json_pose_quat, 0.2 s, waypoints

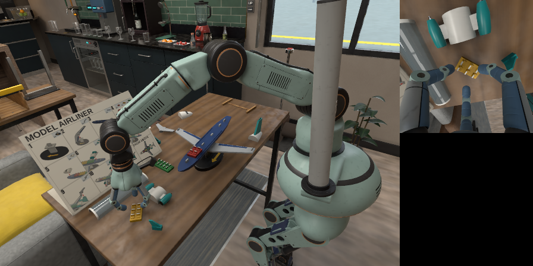R 363 515 53, 0 0 -100, -70 72 0, 51, tips 0 -34 146, 29 17 146, -29 17 146. Base. Camera -136 785 631, 52 -66 -54, -81 -59 -5
{"arm": {"position": [0.363, 0.515, 0.053], "rotation": [0.002, -0.376, 0.927, 0.001], "gripper": 0.051, "thumb": [0.000, -0.034, 0.146], "index": [0.029, 0.017, 0.146], "middle": [-0.029, 0.017, 0.146]}, "base": [0.000, 0.000, 0.000]}

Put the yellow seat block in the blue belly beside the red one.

{"arm": {"position": [0.362, 0.514, 0.052], "rotation": [0.003, -0.376, 0.927, 0.001], "index": [0.029, 0.016, 0.146]}}
